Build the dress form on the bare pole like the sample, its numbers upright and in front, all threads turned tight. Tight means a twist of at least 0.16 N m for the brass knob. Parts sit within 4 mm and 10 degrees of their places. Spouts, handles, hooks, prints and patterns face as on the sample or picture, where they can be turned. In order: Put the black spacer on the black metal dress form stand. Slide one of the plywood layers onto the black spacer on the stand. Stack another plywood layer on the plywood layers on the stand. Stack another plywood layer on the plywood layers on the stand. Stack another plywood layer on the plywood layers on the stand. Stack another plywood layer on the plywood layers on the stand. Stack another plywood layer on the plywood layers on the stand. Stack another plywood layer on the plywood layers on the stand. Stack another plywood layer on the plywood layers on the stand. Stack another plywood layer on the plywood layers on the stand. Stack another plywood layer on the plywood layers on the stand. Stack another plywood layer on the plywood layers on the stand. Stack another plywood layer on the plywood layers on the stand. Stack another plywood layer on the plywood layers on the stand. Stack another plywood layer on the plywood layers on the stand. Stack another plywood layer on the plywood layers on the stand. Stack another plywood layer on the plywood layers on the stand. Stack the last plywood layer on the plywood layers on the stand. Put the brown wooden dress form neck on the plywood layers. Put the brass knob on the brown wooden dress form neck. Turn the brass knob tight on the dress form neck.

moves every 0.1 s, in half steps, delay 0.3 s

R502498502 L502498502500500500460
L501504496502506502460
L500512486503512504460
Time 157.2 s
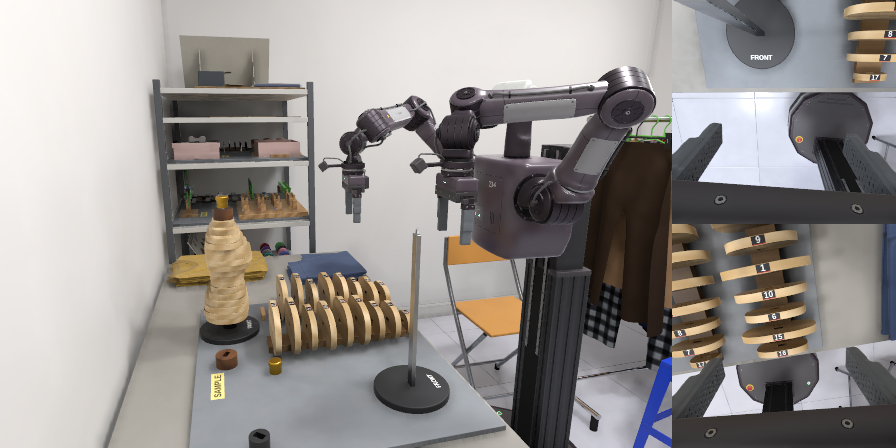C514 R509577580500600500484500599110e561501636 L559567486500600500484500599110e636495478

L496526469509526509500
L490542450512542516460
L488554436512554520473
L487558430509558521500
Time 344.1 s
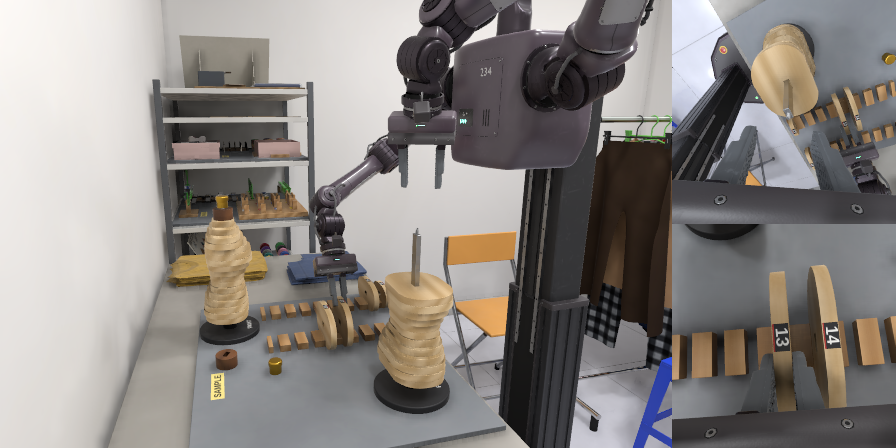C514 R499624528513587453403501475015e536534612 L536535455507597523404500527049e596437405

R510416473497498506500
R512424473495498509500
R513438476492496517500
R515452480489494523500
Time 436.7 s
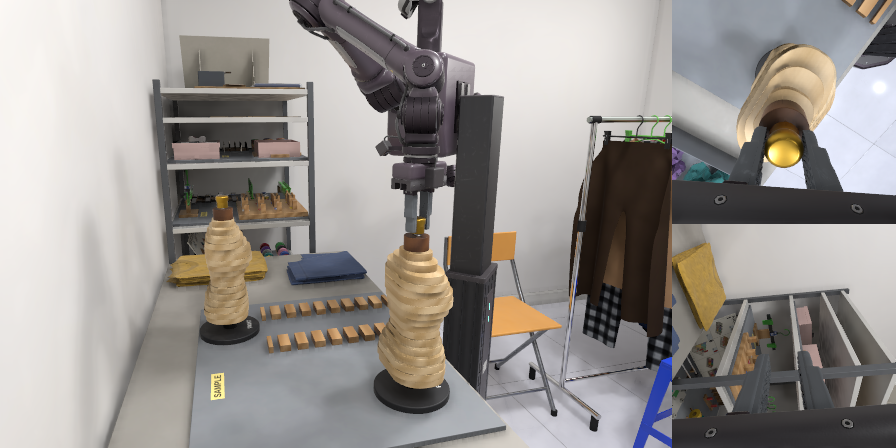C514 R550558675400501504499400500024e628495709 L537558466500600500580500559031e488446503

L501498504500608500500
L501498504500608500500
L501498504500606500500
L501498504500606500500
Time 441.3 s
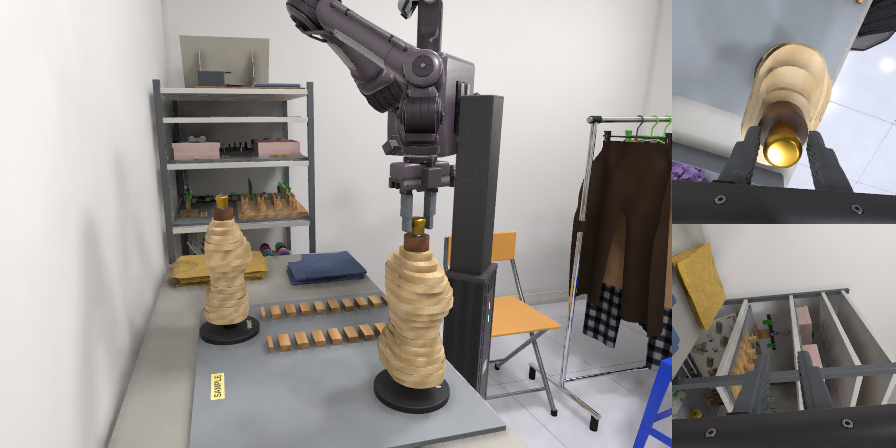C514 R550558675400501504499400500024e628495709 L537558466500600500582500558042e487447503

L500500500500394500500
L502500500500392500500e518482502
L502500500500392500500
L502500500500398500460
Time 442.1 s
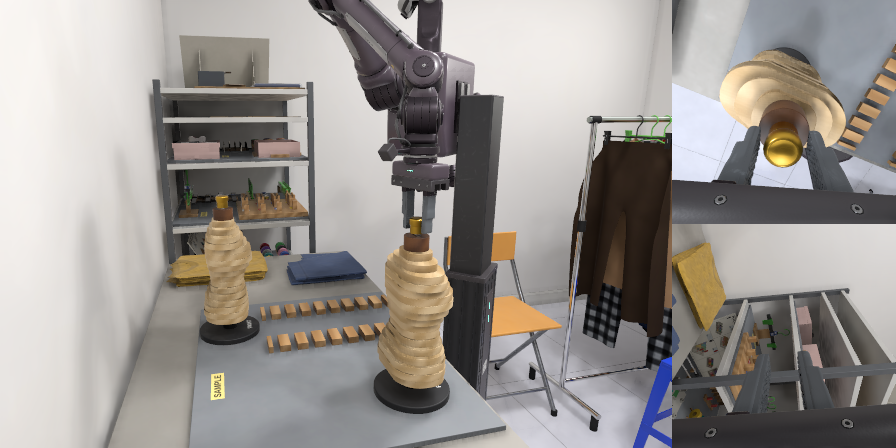C514 R550558675400501504499400500024e628495709 L537558466500600499437500578042e496438504

L500500500500494500500
L500500500500508500500
L500500500500528500500
L500500500500550500500
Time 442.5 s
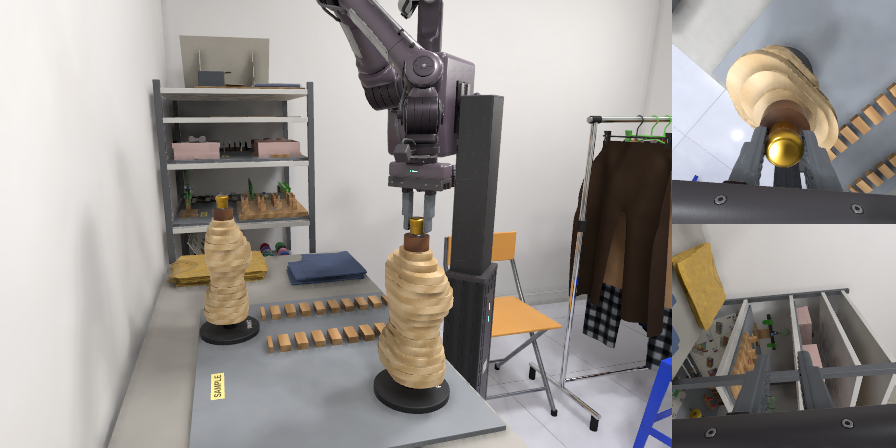C514 R550558675400501504499400500024e628495709 L537558466500600500419500558031e498436504

L500500500500576500500e478520497
L500500500500596500500
L500500502500604500500
L500500502500606500500
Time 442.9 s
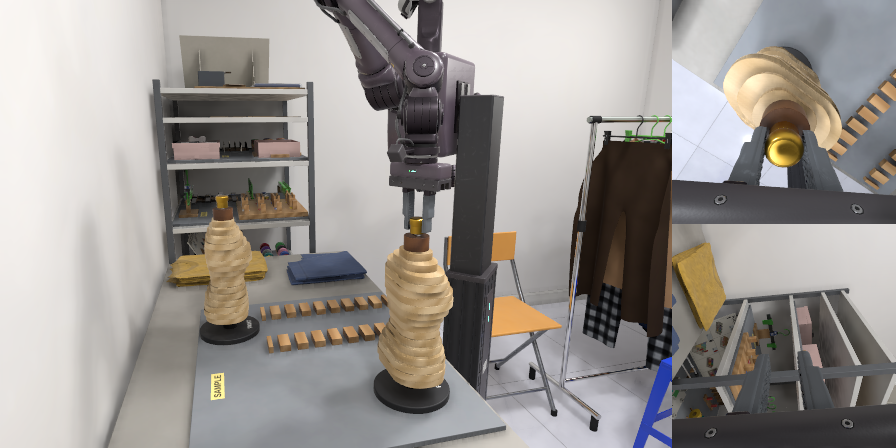C514 R550558675400501504499400500024e628495709 L537558466500600500432500573031e497437504

L500500502500606500500
L500500502500606500500
L500500502500608502500
L500500502500608502500e481526493
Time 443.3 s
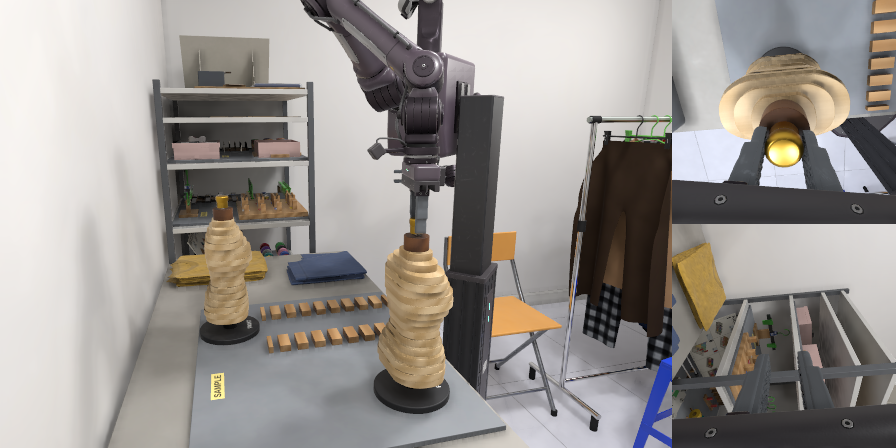C514 R550558675400501504499400500024e628495709 L537558466500600500502500600031e491442504

L499500504500606500500
L499500504500606500500
L499500504500606500500
L499500504500606500500
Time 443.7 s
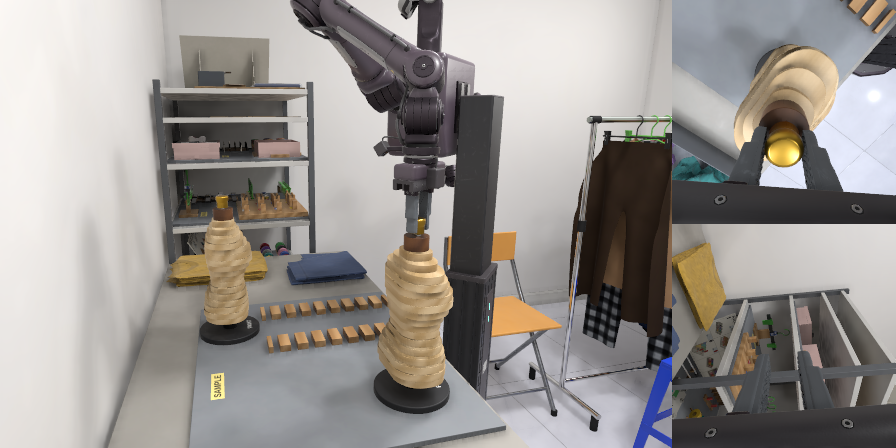C514 R550558675400501504499400500024e628495709 L537558466500600500575500566031e487447503

L501500504500606502500
L501500504500608502500
L501500504500608500500
L501500504500606500500
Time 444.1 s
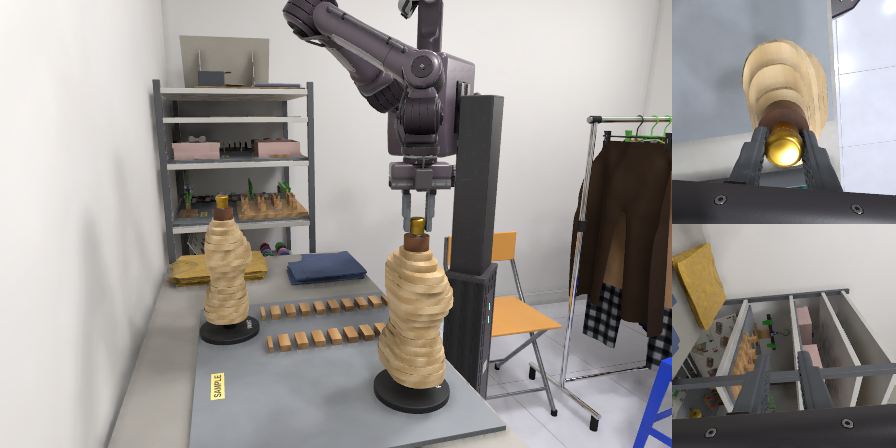C514 R550558675400501504499400500024e628495709 L537558466500600500600500491031e484451502

L501500504502606500500
L501500504500606500500
L504498503500606500500
L504498503502606500500
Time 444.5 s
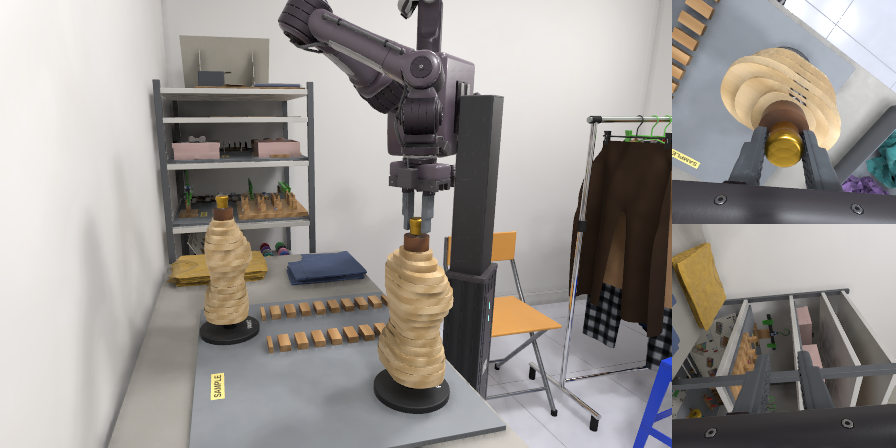C514 R550558675400501504499400500024e628495709 L537558466500600500562500421031e482455502

L504498503500606500500
L504498503500608500500
L502498502500608500500
L502498502500606500500
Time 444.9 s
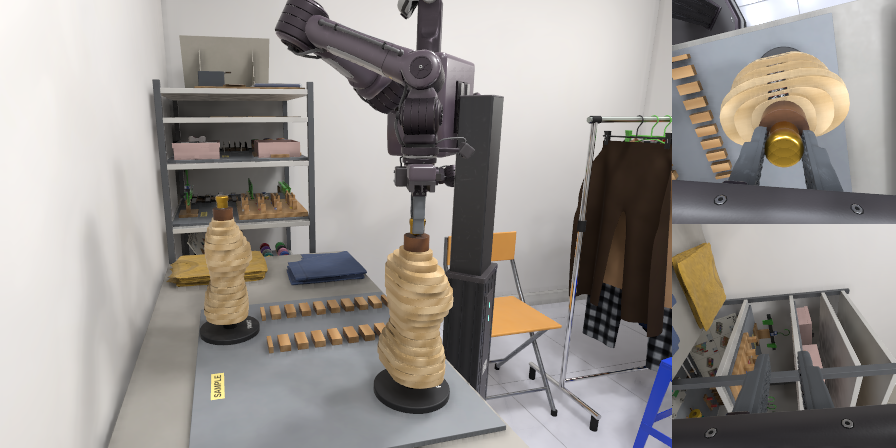C514 R550558675400501504499400500024e628495709 L537558466500600500485500401031e480458502

L502498500500606500500
L502498500500602500500
L502498500500584500500
L502498500500560500511
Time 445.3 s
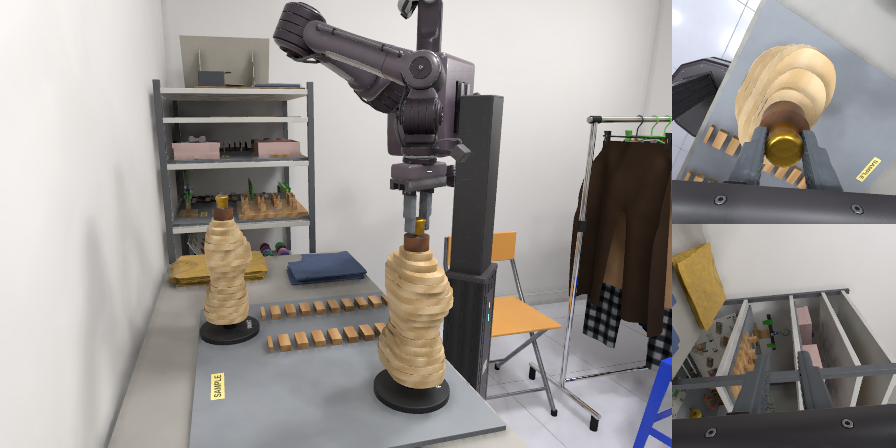C514 R550558675400501504499400500024e628495709 L537558466500600500418500443031e479461501

L502498500500534500500
hold
hold
hold
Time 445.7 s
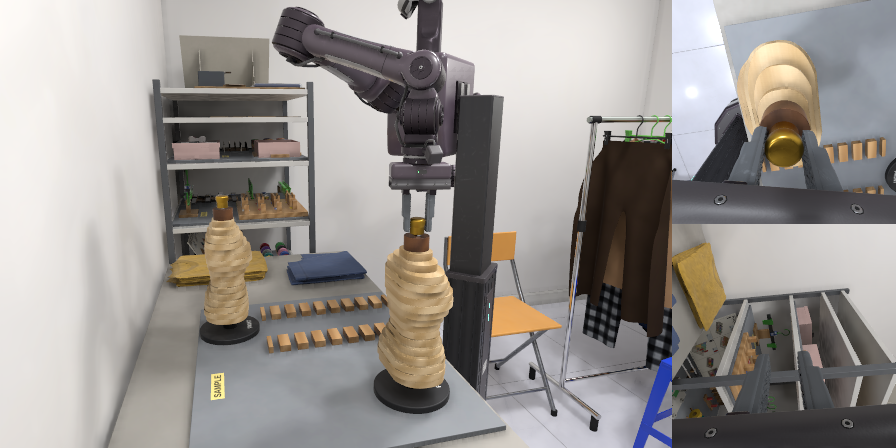C514 R550558675400501504499400500024e628495709 L537558466500600500400500503031e478463501

hold
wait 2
L500500500500478500500
L500500500500450500500
L502500502500424500500
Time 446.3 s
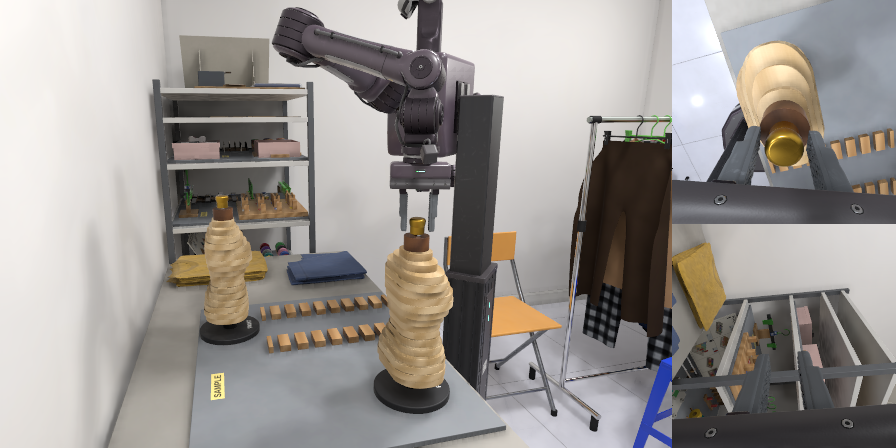C514 R550558675400501504499400500024e628495709 L537558466500600500400500508042e478463501

L502500502500404500500
L502498500500394500500
L502498498500394500500e502494500
L500500500500394500500
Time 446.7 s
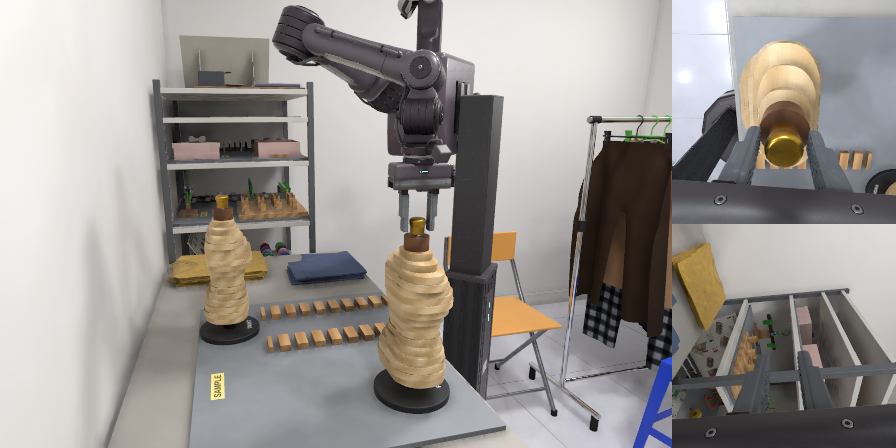C514 R550558675400501504499400500024e628495709 L537558466500600500403500474042e478462501

L500500500500392500500
L502500500500392500500
L502500500500392500500
L502498500500392500500
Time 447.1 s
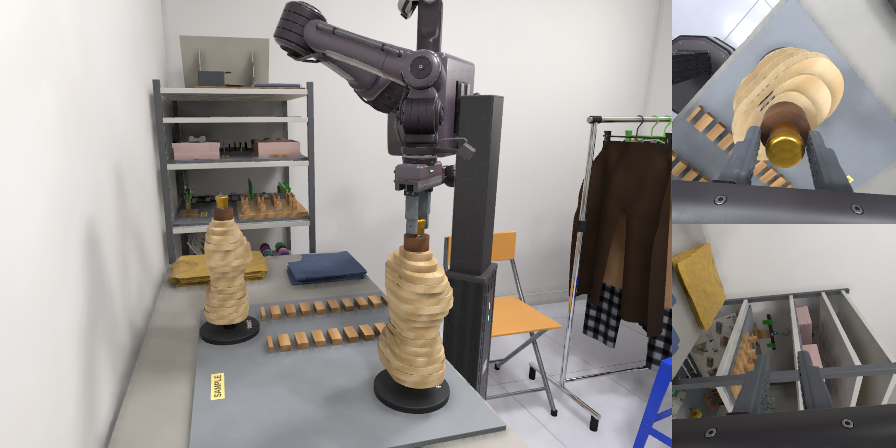C514 R550558675400501504499400500024e628495709 L537558466500600500452500412042e479460501

L502498500500394500500
L500500500500394500500
L500500500500392500500
L502498502500392500500
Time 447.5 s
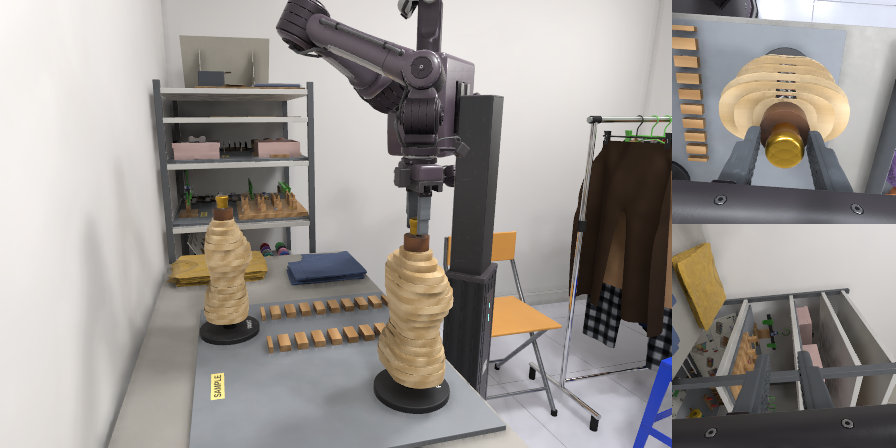C514 R550558675400501504499400500024e628495709 L537558466500600500533500406042e481457502

L502498500500392500500
L500500500500394500500
L502500500500394498500
L502498500500392498500
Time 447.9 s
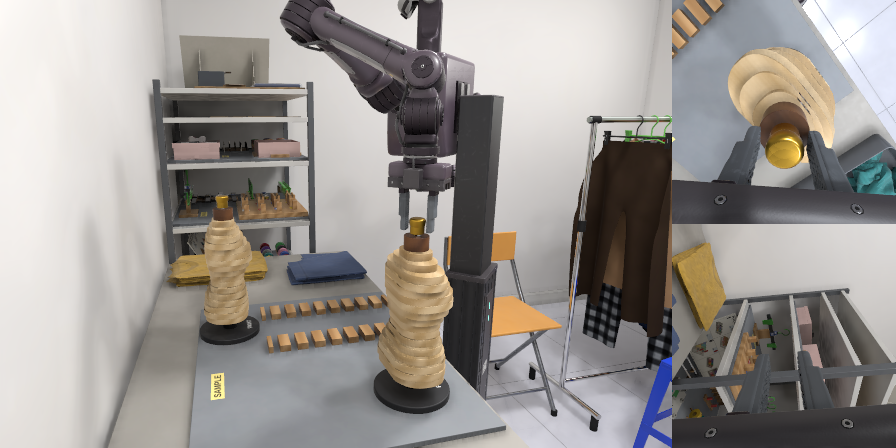C514 R550558675400501504499400500024e628495709 L537558466500600500592500460042e483453502

L500498500500392500500e510486503
L500500500500394500500
L502500500500394500500
L502500500500392500500
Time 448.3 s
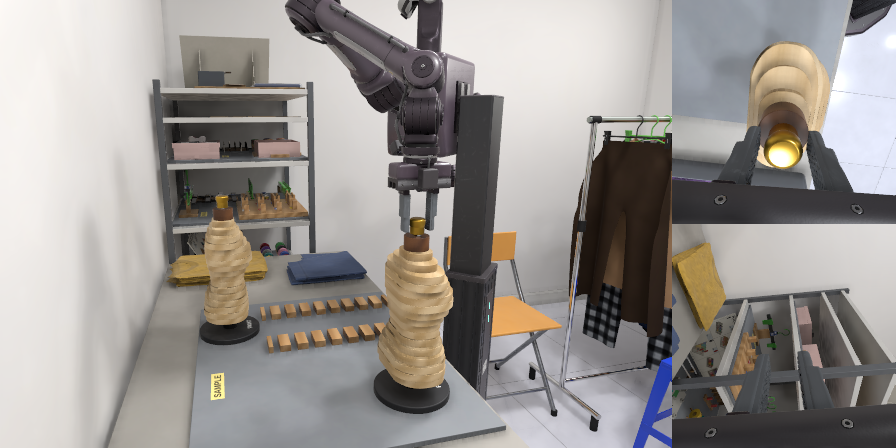C514 R550558675400501504499400500024e628495709 L537558466500600500592500540042e486448503

L502498500500392500500
L502498500500394500500
L500500500500394500500
L500500500500392500500
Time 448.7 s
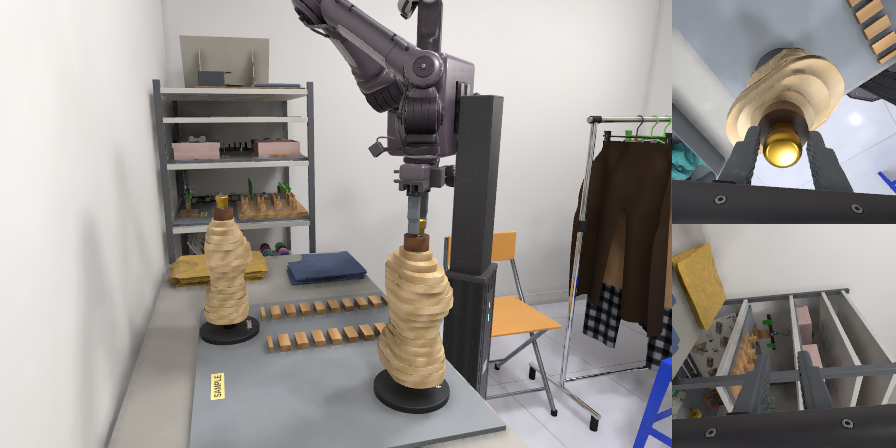C514 R550558675400501504499400500024e628495709 L537558466500600500534500594042e489444503

L500500500500398500460e518482502
L502500500502424500460
L500500500502452500460
L500500498500470500500
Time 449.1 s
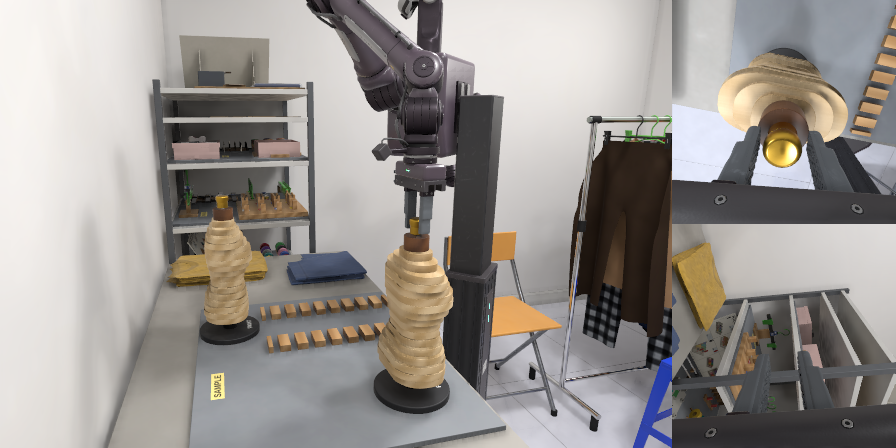C514 R550558675400501504499400500024e628495709 L537558466500600499454500589042e494439504

L500500500500480500500
L502500500500494500468
L500500500500508500500
L500500500500528500500
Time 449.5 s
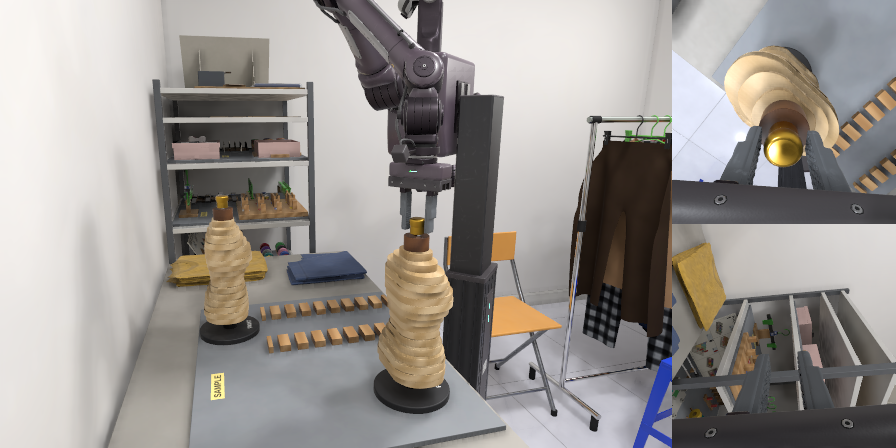C514 R550558675400501504499400500024e628495709 L537558466500600500421500561032e497437504

L500500500500550500500
L500500500500576500500
L500500502500596500500
L500500502500604500500e474526497
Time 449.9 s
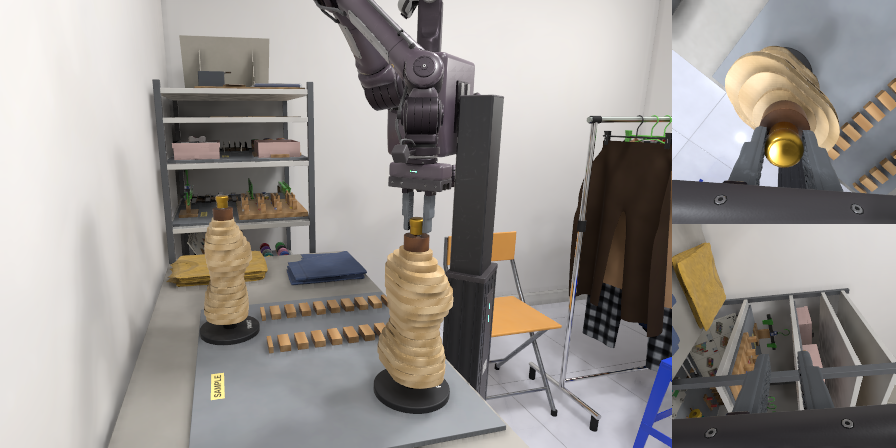C514 R550558675400501504499400500024e628495709 L537558466500600500425500566031e497437504

L500500502500606500500
L500500502500606500500
L500500502500608500500
L500500502500608500500
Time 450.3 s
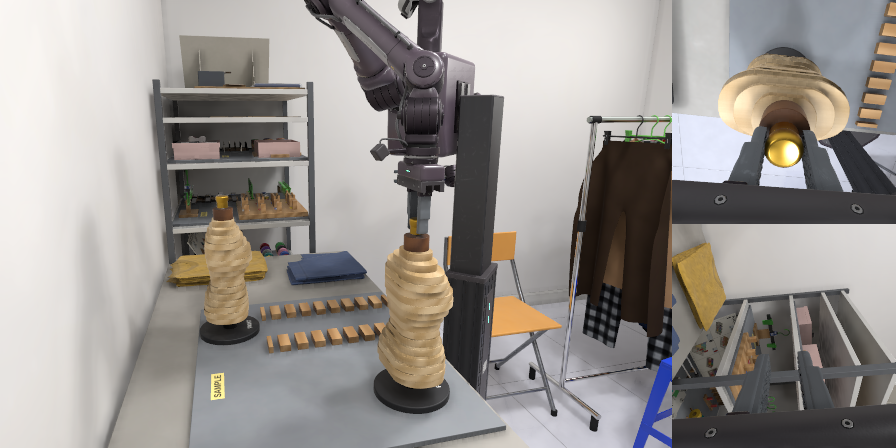C514 R550558675400501504499400500024e628495709 L537558466500600500482500598031e492441503

L500500502500606500500
L500500502500606502500
L500500502500606502500
L499500504500606500500
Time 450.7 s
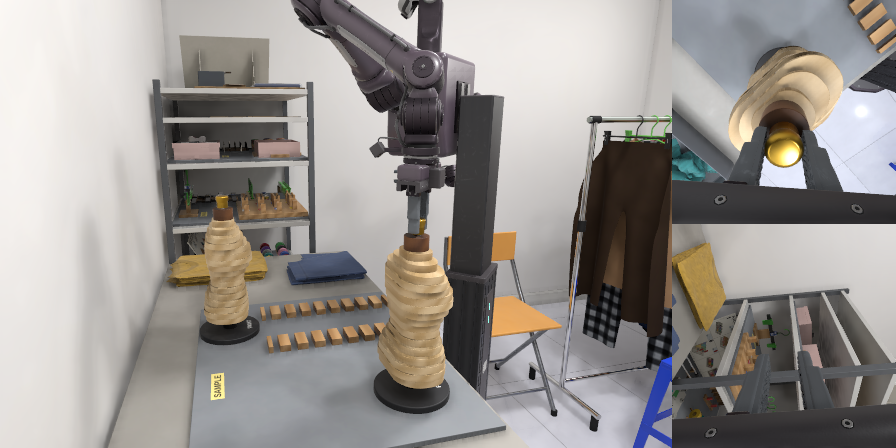C514 R550558675400501504499400500024e628495709 L537558466500600500560500580031e488446503

L501500504500608502500
L501500504500608502500
L501500504500606502500
L501500504500606502500
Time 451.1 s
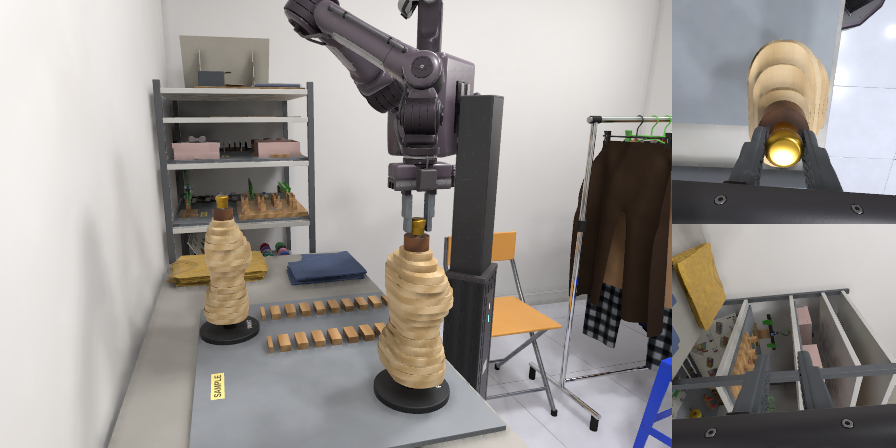C514 R550558675400501504499400500024e628495709 L537558466501600500599499511031e485450502

L501500504500606500500e488524496
L502500502500606500500
L502500502502606500500
L502500502500606500500
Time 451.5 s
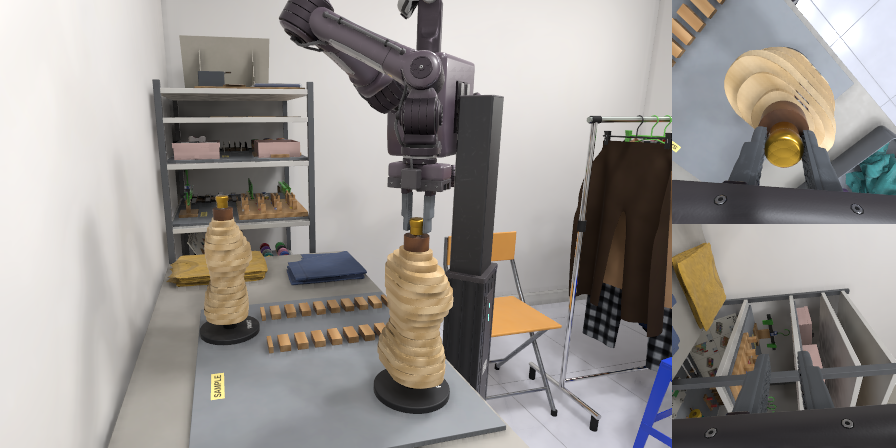C514 R550558675400501504499400500024e628495709 L537558466500600500576500435031e482454502

L502500502500608500500
L502500502502608500500
L502500502500606500500
L502500502500606500500
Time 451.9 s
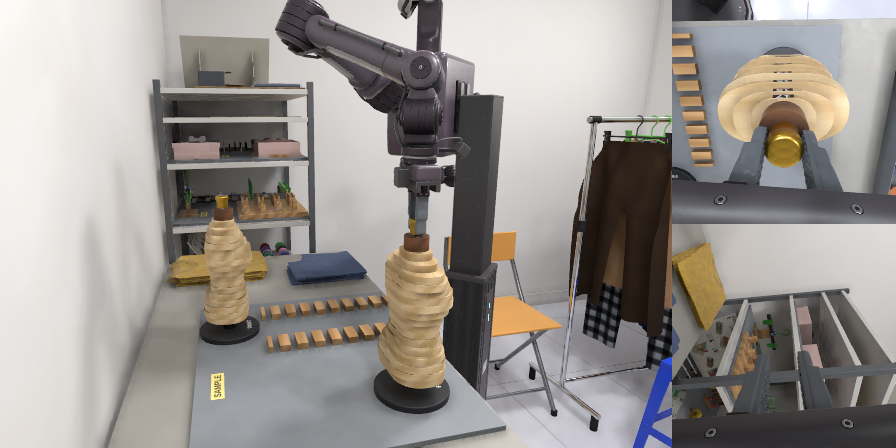C514 R550558675400501504499400500024e628495709 L537558466500600500505500400031e480458502

L502500502500606500500
L502498502500608500500
L502498502500604500500
L502498500500584500500
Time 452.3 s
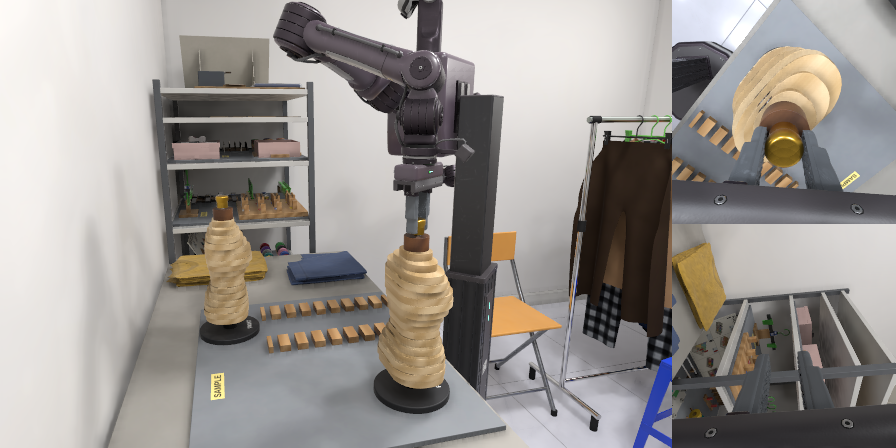C514 R550558675400501504499400500024e628495709 L537559466500600500431500428031e479461501

L502498500500560500511
L502498500500532500500
L502498500500510500500
L502498500500502500500
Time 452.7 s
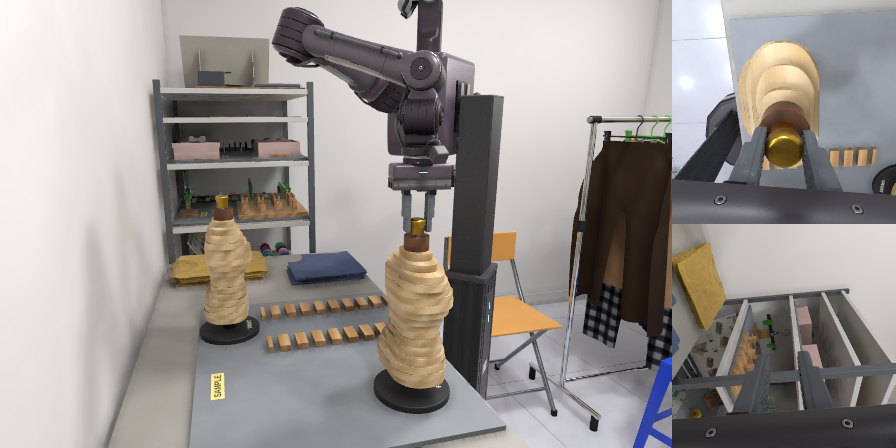C514 R550558675400501504499400500024e628495709 L537559466500600500400500494031e478463501

hold
hold
L500500500
hold
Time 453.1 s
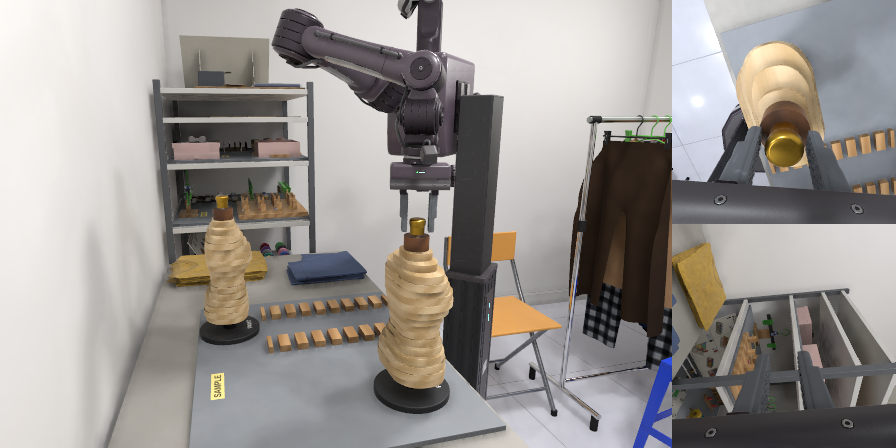C514 R550558675400501504499400500024e628495709 L537558466500600500400500509042e478464501

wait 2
L502500500500478500500
L502500500500450500500
L502498502500424500500
L502498502500404500500
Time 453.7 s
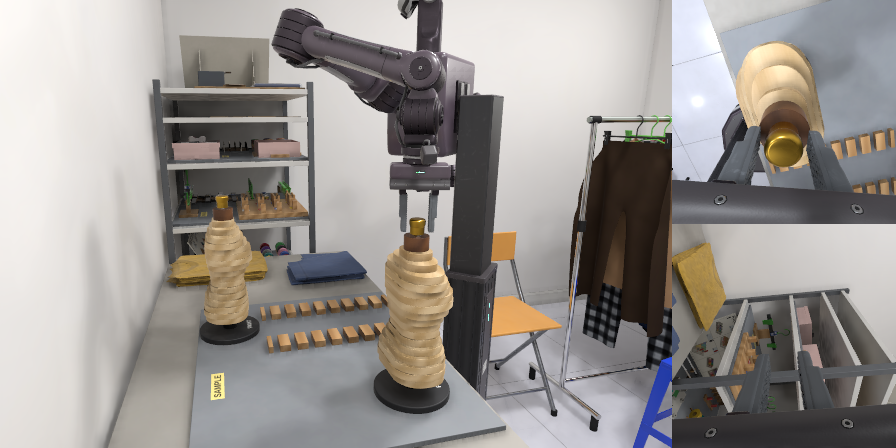C514 R550558675400501504499400500024e628495709 L537558466500600500400500507042e478464501

L502500500500396500500
L502500500500394500500
L500498500500394500500
L500498500500392500500
